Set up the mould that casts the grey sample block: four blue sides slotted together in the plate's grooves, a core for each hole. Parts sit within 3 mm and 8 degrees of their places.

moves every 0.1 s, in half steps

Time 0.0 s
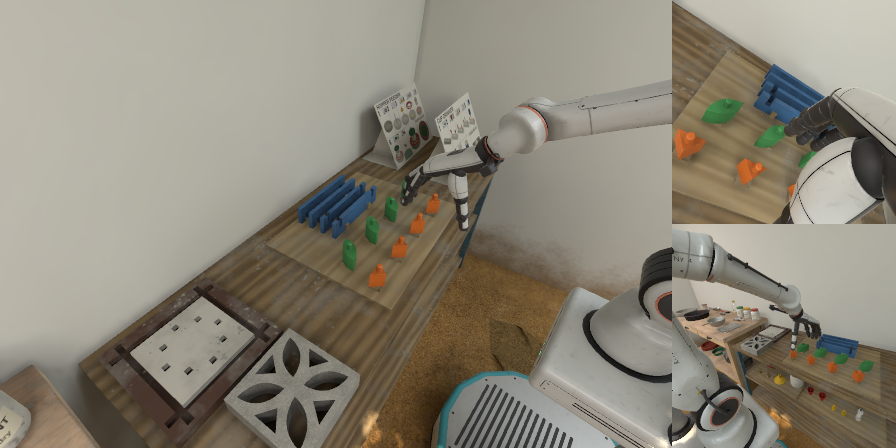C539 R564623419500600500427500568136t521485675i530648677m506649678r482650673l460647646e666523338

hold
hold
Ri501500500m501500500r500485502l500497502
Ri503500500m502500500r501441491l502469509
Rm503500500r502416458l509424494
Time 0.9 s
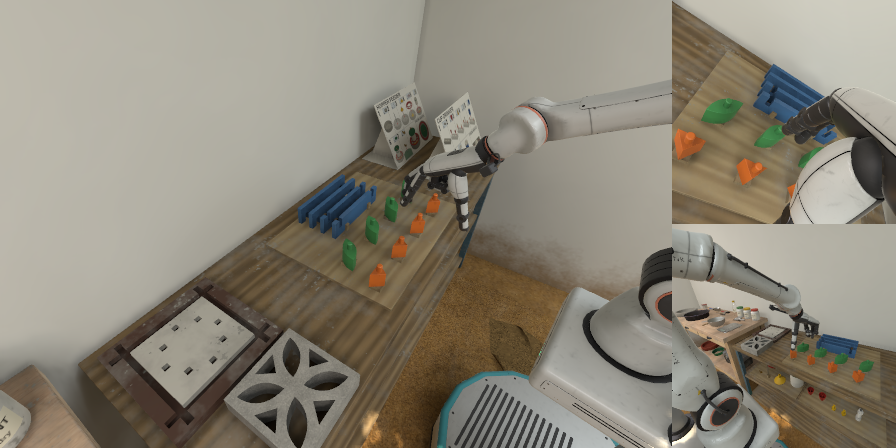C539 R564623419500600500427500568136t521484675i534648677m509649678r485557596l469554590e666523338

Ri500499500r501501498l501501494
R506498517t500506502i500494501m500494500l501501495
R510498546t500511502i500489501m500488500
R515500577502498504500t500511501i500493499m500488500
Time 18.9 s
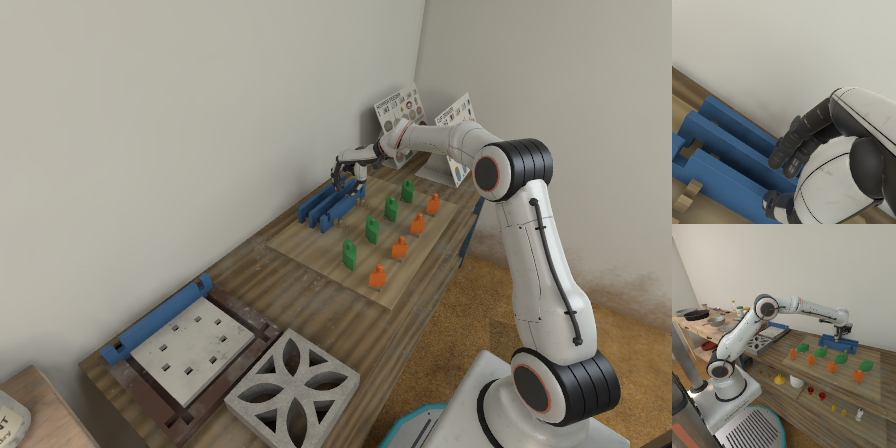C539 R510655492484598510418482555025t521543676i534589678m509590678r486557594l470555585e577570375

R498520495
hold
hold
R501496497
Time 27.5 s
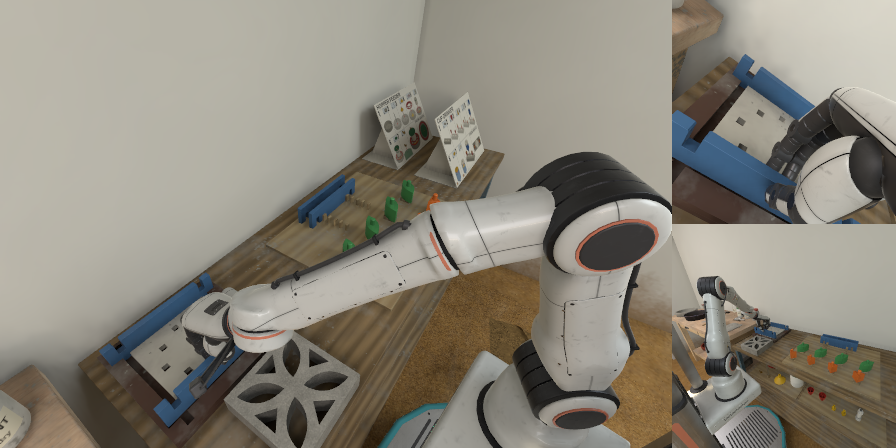C539 R438660341491599507420488558008t521551676i534581678m510581678r486561579l469559572e565549316

R504506498
R503516501
R503518501
R503516501
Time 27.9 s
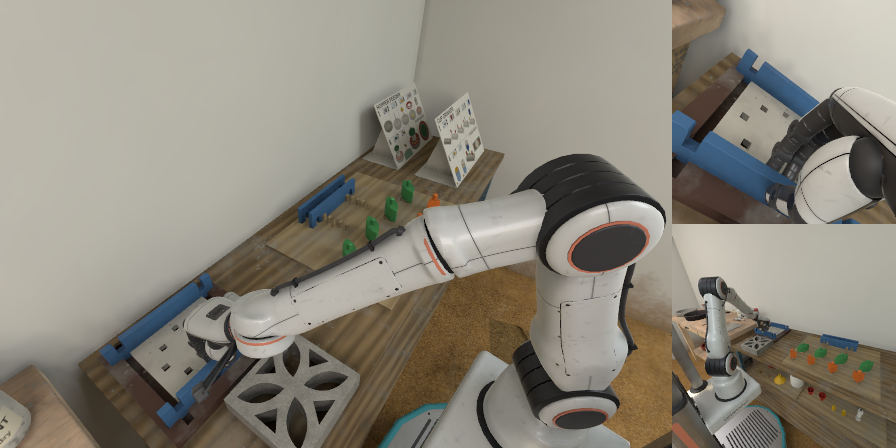C539 R438663341491599507420488558008t521551676i534581678m510581678r486561579l469559572e563549316

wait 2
R503502501
hold
Rt503529489i497487495m498485493
Rt501510497i499495499m499495498
Rt500499500i500501500m500501500
Rt500499500i500501500m501501500
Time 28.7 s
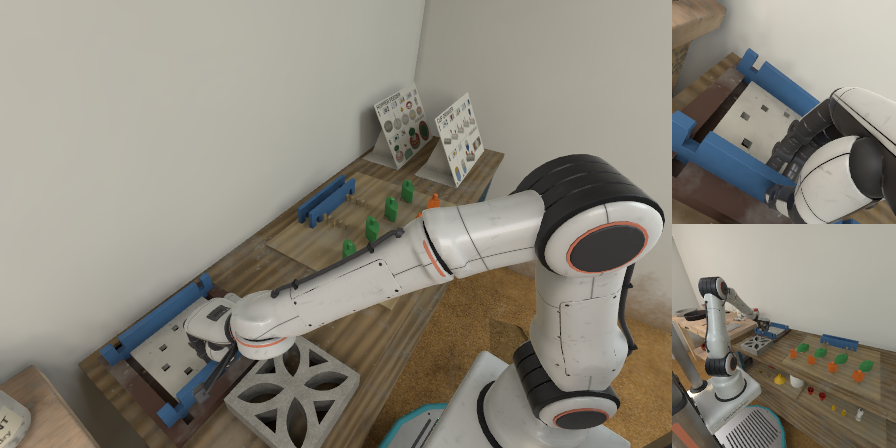C539 R438664341491599507420488558011t521550676i534581678m509582678r486561579l469559572e563549316

Rt500499500i500502500m501502500
Rt500498500i500502500m500502500
Rt500495500i500506500m500506500r500499502l500499502
Rt500493500i500506500r500496505
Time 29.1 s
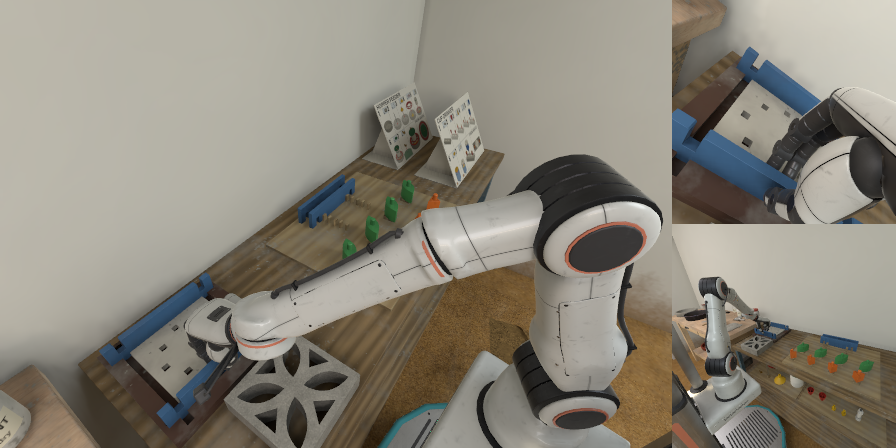C539 R438664341491599507420488558017t521547676i534585678m510585678r486561580l469559572e562549316

Rt500496500m500504500r500497508l501497507
Rt500499500i499502500m499501500r500499505l501498505
R502494499r500500503l502497505
R502474499r500500503l501498504
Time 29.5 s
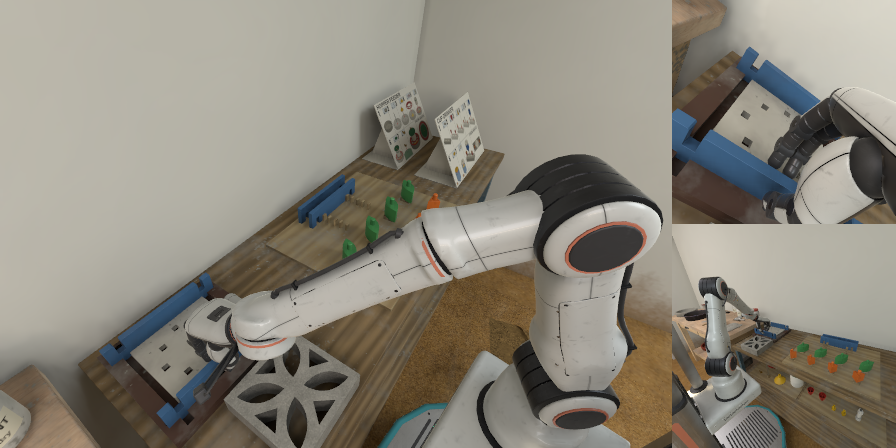C539 R438664341491599507420488558025t521543676i534589678m509589678r486558587l469556579e563549316

R503448503
R510428522r500500503
R520424544500500500500r500500503l501501502
R533446577r500500503
